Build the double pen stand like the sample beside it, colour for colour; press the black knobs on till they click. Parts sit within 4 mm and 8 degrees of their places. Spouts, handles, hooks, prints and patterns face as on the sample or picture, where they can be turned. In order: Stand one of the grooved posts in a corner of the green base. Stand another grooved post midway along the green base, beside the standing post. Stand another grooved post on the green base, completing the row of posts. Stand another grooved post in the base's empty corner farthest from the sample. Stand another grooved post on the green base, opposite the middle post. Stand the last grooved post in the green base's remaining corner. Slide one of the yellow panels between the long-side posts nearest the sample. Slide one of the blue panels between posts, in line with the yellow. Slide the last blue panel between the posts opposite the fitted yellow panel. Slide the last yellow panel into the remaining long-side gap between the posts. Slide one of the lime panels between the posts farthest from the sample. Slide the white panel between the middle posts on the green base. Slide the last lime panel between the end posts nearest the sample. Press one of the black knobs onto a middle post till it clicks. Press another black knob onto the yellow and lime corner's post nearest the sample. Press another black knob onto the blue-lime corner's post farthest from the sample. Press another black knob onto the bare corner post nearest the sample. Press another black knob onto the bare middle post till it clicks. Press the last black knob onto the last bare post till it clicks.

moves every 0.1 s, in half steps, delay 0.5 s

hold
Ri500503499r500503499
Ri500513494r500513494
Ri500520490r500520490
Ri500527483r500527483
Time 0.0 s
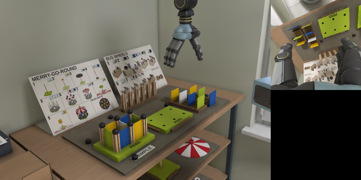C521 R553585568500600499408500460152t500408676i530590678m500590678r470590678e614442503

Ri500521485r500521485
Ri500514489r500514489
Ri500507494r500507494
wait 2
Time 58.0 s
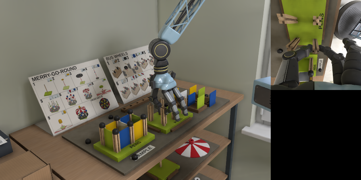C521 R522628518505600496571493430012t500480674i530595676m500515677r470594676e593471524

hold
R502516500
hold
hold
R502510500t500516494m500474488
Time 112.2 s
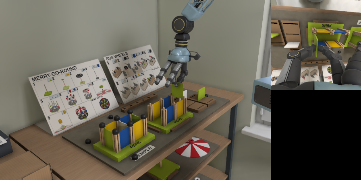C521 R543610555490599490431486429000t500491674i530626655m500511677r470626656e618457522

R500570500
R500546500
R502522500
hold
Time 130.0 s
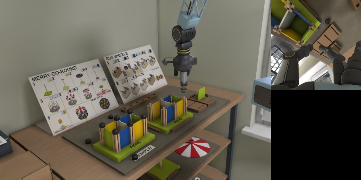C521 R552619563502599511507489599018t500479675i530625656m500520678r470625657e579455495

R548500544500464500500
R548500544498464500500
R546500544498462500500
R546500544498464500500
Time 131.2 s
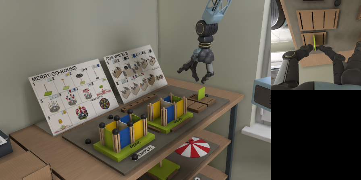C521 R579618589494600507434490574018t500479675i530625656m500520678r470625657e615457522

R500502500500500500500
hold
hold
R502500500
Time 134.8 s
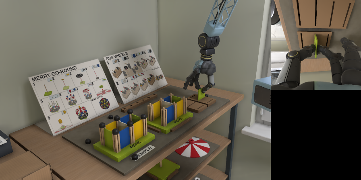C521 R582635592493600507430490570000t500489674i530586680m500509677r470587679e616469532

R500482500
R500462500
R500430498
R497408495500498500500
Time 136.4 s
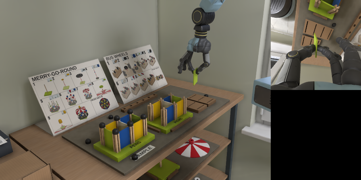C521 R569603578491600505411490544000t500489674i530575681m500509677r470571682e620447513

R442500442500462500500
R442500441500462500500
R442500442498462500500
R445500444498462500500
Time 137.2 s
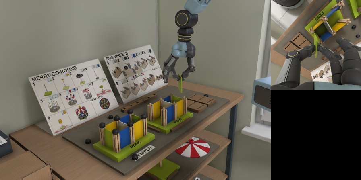C521 R544603554491600500401491491000t500489674i530575681m500509677r470571682e613447509

R445500444498462500500
R447500445499464502500
R453500452500468502500
R459500459500474500500
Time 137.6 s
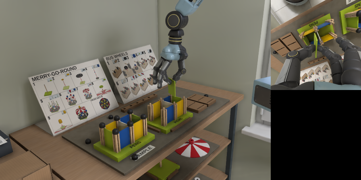C521 R532603542491600497407491464000t500489674i530575681m500509677r470571682e608448509

R470500472500482500500
R481500482500488500500
R493504489
R497510495500498500500
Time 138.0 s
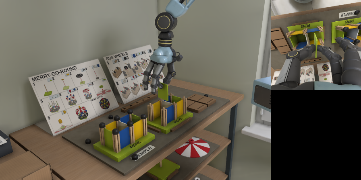C521 R521603531492600494420490441000t500489674i530575681m500509677r470571682e603451509

R500512500
R500510502
R502506500
hold
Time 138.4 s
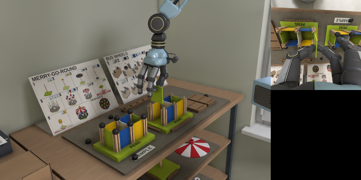C521 R514603524493600493429491430000t500489674i530575681m500509677r470571682e599453508

hold
R500500500
hold
hold
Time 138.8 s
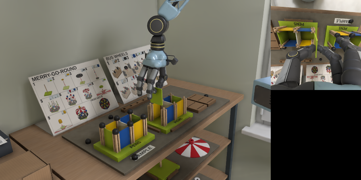C521 R514605524493600493430491429000t500489674i530575681m500509677r470571682e597454509

hold
R504506507499500502500
R506512515497500505500
R505516513
R501514506
R500512498
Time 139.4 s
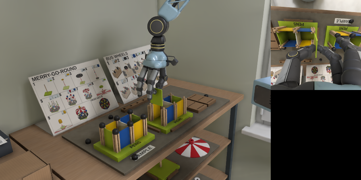C521 R514606524493600493430491429000t500489674i530575681m500509677r470571682e597454509

R500510500
R502510501
R500510500
R500508498
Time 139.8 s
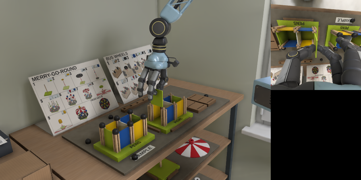C521 R515608526491599492430488429000t500489674i530575681m500509677r470571682e599456512

R500504500
hold
hold
R500522500
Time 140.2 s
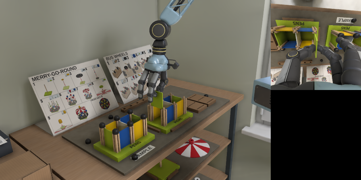C521 R515610526491599492430488429000t500489674i530575681m500509677r470571682e598457513

R500546500
R500574502
R500584500
R500570500
R500544500
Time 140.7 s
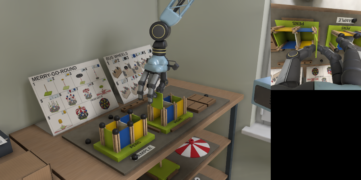C521 R514611526491599492430488429000t500489674i530575681m500509677r470571682e597457513

R500520500
R502510500
hold
hold
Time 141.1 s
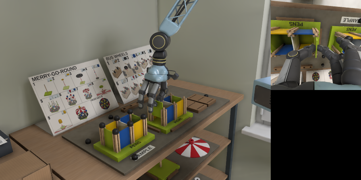C521 R514624526492599492430488429000t500489674i530575681m500509677r470571682e591465517

hold
Rt500489500i500492500m500500498r500493499
Rt500484499m500509499
Rt500486497i500492500r500493499
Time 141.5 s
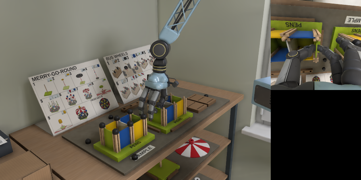C521 R514631526491599492430488429000t500489674i530575681m500509677r470571682e588469518

Rt500489499i500492499m500511500r500493499
R500498500t500499502i500492499m500504502r500493499
Rt500503503i500493499m500500502r500493499
Rt500505503i500493499m500497502r500493498
Ri500493498r500494498
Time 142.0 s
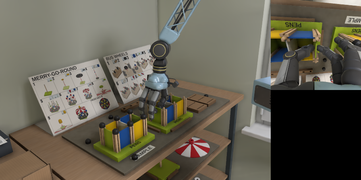C521 R514631526491599492430488429004t500483674i530569681m500510676r470565681e588469518

Ri500493498
hold
hold
hold
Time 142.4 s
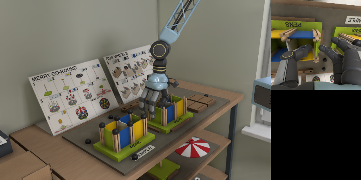C521 R514631526491599492430488429021t500475674i530559680m500519677r470557680e588469518

R500482500
R500462500
R500438500
R502430500
R500444500
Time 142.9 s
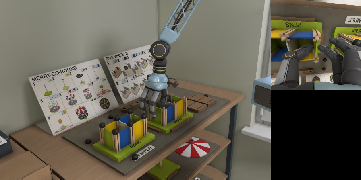C521 R514631526491599492430488429014t500479676i530551678m500517678r470551678e588469518

R502466500
R500486500
hold
hold
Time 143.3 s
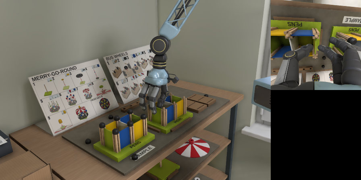C521 R514626526491599492430488429014t500479676i530551678m500516678r470551678e591465516

hold
Rt500497502i500504501m500504501r500504501
Rt500482506i500517501m500521505r500517501
Rt500458507i500547495m500544507r500543497
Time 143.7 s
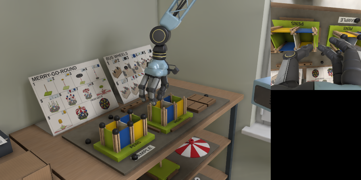C521 R514616526491599492430488429014t500479676i530551678m500516678r470551678e595460514

Rt500442501i500560484m500550503r500555488
Rt500447496i500551479m500546496r500547482
Rt500464493m500534493r500526486
Rt500483495i500513490m500521494r500515489
Rt500490496r500509493
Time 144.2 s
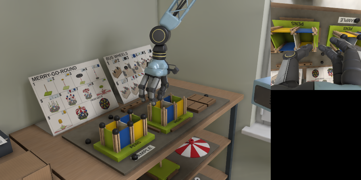C521 R514616526491599492430488429025t500474678i530557679m500523680r470557679e595460514

Rt500495497r500507494
R493494498500502500500t500501499m500498500r500504497
R479482491500506500500t500506499m500494500
R452480481501512498500t500509500m500491500
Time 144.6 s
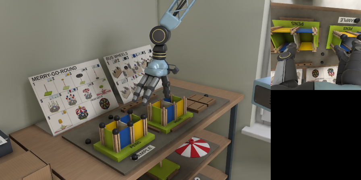C521 R514616526491599492430488429142t500416680i530619661m500581681r470614665e595460514

R425486472501518498500t500510499m500490499
R402496463503524497500t500510499m500490499
R393500461503526497500t500508500m500490500
R390498458503526497500t500507500m500490500
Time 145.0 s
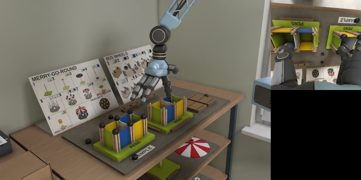C521 R514615526491599492430488430152t500409676i530624657m500589678r470624657e595460514

R390500458503528497500t500506500m500489500
R390500458503528497500t500507500m500489500
R390498458503528497500t500507500m500489500
R391498460503528497500t500508499m500489500
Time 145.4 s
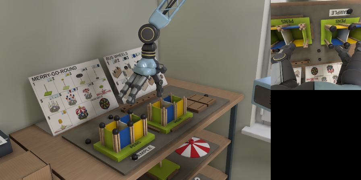C521 R500613521492600494422490439132t500421676i530624657m500576678r470625657e585461508

R391500460501528498500t500508500m500489500
R393500459501526498500t500509500m500488498
R395500461501524498500t500509500m500488493
R406510464501522498500t500509500m500489488
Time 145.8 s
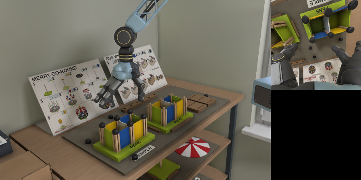C521 R480613513494600497412493453114t500428676i530624657m500565678r470625657e568468498

R422530470501520498500t500509500m500490485
R444560481502514500500t500509500m500491489
R464588488502508500500t500509495m500495494
R484602494t500510490m500497498
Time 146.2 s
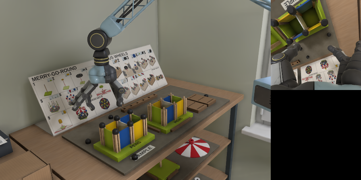C521 R455613504498600499403497474089t500437676i530625657m500549678r470625657e552479488

R495600497500502502500t500511486m500496500
R500578500t500510486
R500550502t500510490
R500526502t500505499i500499501m500496498
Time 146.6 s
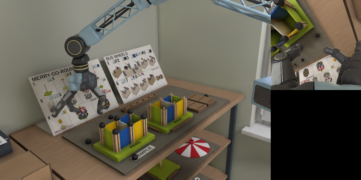C521 R438618498500600500401500488064t500447676i530625657m500534662r470625657e540496481

Rt500505502i500495504m500485493r500497503
R502504501t500496501i500501500m500501500r500499500
Rt500499498m500504502r500500499
Rt500503498m500506503r500502498
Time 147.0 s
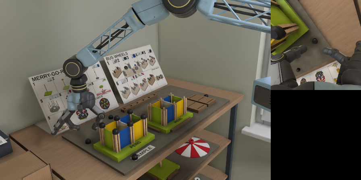C521 R436638497501600500400501490045t500462663i530625657m500530660r470625657e534510480

Rt500504499m500503501
hold
hold
R503518497t500504500m500497501
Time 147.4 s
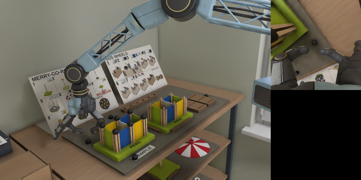C521 R436642497500600500400500490030t500468660i530622659m500521656r470623658e534512480

R505536495t500505500m500496500
R505544495m500495500
R502534500t500504500m500495500
R502524501m500495500
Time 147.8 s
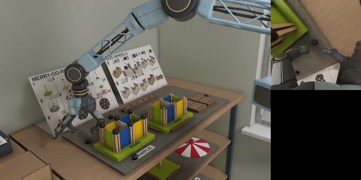C521 R436642497500600500400500490036t500469658i530625657m500528660r470625657e534512480

R500514502t500503500m500495500
R500504500t500503500m500495500
Rt500504500m500495500
Rt500504499m500495500
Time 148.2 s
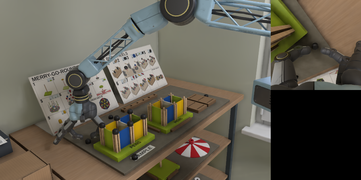C521 R437648496500600500400500490027t500473658i530625657m500524660r470625657e533516480

R500500500t500500499m500499500
Rt500507495i500496503m500487493r500496503
Rt500515491i500493506m500475484r500493506
R502498500t500522487i500493506m500468476r500493506
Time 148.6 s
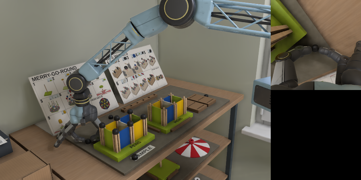C521 R437651496500600500400500490018t500477658i530625657m500518660r470625657e532518480

R502482500i500492506r500492506
R502464501t500524485i500492506m500466476r500492506
R510432508i500492506r500492505
R525412516i500492505r500492505
R544402526i500492505r500492505
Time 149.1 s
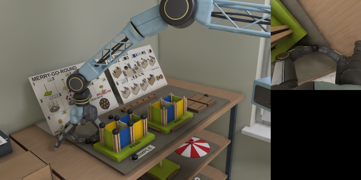C521 R437651496500600500400500490017t500477658i530622659m500517660r470622659e532518480

R558410533500502498500t500525483i500492505m500468477r500492505
R568420541i500492505r500492505
R575432545500502498500i500493504r500491504
R585452551500502500500
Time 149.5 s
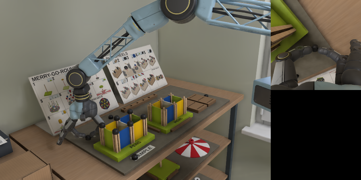C521 R437644497500600500400500490016t500477660i530612667m500516660r470612667e534512480

R592470553500504498500r500495502
R595488556
R595496556498502499500
R597500556498502499500
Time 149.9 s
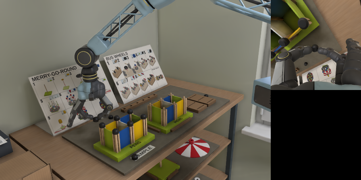C521 R448626503500600500400500491016t500477660i530602673m500515660r470602673e543492484

R597498556500504498500
R595498556
R595500556500504500500
R595500558
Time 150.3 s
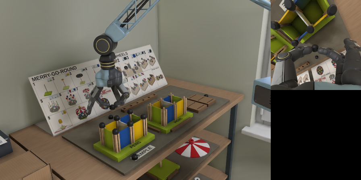C521 R466619513500600501400500493016t500477660i530598675m500515660r470595676e555477491

R597500556500504498500
R594500555
R589500552500502498500
R578498546
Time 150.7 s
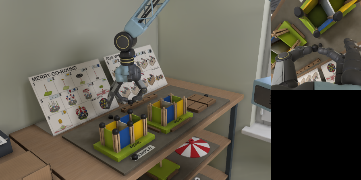C521 R486618525500600500400500495016t500477660i530598675m500515660r470595676e566469497

R566500539500502500500
R546500528t500525482i500499500m500468478
R532500519500502498500
R515500509
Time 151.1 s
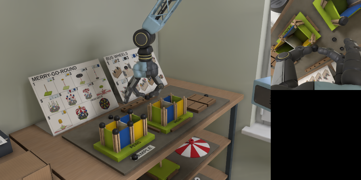C521 R506619536500600500400500497016t500477660i530598675m500515660r470594676e577464504

R507502504i500498501
R502504500
R500506500
R500506500
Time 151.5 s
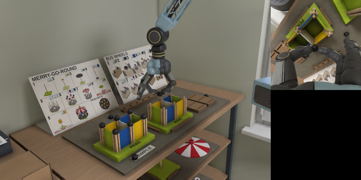C521 R520619545499600500400499498016t500477660i530597676m500515660r470594676e585461508

hold
R500500500
hold
hold
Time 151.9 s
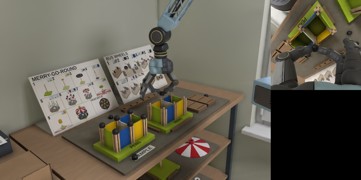C521 R522619546500600500400500499016t500477660i530596676m500516660r470594676e586461509

hold
Rt500525481m500468479
hold
hold
R496508501
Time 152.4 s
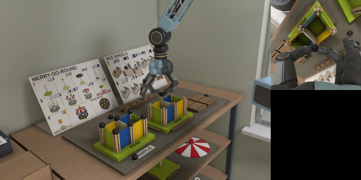C521 R522620546500600500400500499016t500477660i530595676m500516660r470594676e585461509

R493514504t500523483m500466475
R495518503
R499514502t500521486m500464471
R502512500
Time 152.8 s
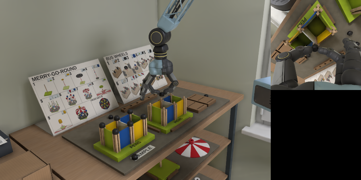C521 R522620546500600500400500499016t500477660i530595676m500516661r470594676e585461509

R500510500
hold
R500502500
hold
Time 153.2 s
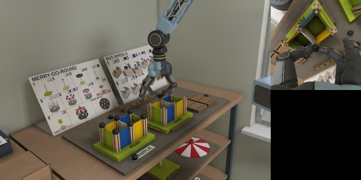C521 R521623546501600500400501499015t500480657i530595676m500518664r470594676e584463510

hold
R500508500t500520487m500463470
R500514500
R502518500
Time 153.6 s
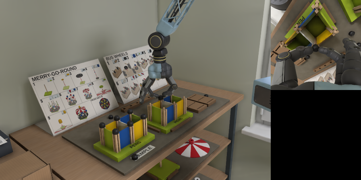C521 R521624546500600500400500499015t500480657i530595676m500518664r470594676e583465511

R502522500
R502522500500500500500t500522486m500465473
hold
hold
R502510500t500518490m500473483
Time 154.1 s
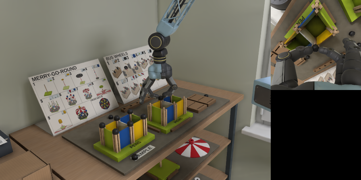C521 R521625546500600500400500499016t500479658i530595676m500518663r470594676e583465511

R502504500t500506497m500489495
R502502500t500499500m500499500
Rm500501500
hold
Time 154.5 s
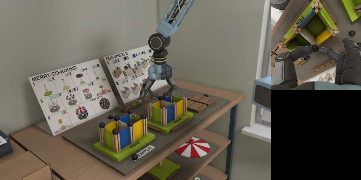C521 R521626547500600500400500499017t500477658i530595676m500517660r470594676e583465511

Rt500498500m500502500
Rt500496500m500504501
R500496500t500494500i500510495m500510500r500510495
R500482500t500492500i500517491m500513500r500517491
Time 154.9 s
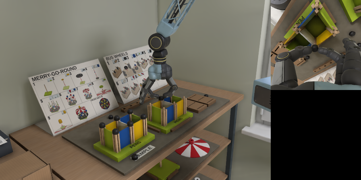C521 R521625546500600500400500499017t500476659i530595676m500516661r470594676e583465511

R498468499t500495499i500521487m500508499r500517490
R489462497500502500500t500498500i500518487r500516490
R472468495500504500500i500510492r500513491
R442482490500510500500i500508493r500510492
R414494485500514500500r500505495
